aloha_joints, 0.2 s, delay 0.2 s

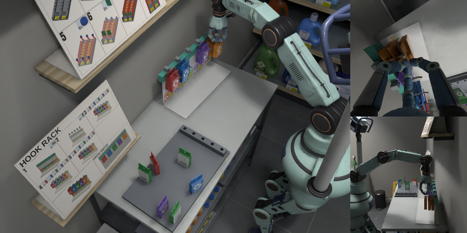R joints 25 50 44 1 81 -144, 599 -282 1072, -1 -1 -100, -49 87 -1, 0, tips 0 -5 144, 7 6 145, -6 2 144. Torso joints 307. Base. Camera 97 997 2184, 31 -53 -79, -87 -50 0
[0.436, 0.872, 0.769, 0.021, 1.420, -2.522, 0.00, 0.000, -0.005, 0.144, 0.007, 0.006, 0.145, -0.006, 0.002, 0.144, 0.307, 0.000, 0.000, 0.000]

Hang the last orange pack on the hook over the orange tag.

[0.431, 0.903, 0.715, 0.021, 1.441, -2.516, 0.30, 0.000, 0.023, 0.122, -0.028, -0.016, 0.110, 0.028, -0.016, 0.109, 0.307, 0.000, 0.000, 0.000]
